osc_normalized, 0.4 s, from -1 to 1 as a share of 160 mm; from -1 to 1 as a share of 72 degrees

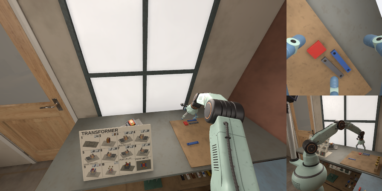R 658 -298 95, 31 -1 -95, 40 -91 14, 108, tips 0 -62 147, 54 31 146, -54 31 147. Base. Camera 57 198 734, 84 -11 -53, -13 -99 0

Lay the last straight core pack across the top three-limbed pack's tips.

[0.008, -0.372, -0.034, -0.012, -0.020, 0.087, -0.52, 0.000, 0.000, 0.000, 0.000, 0.000, 0.000, 0.000, 0.000, 0.000, 0.000, 0.000, 0.000]
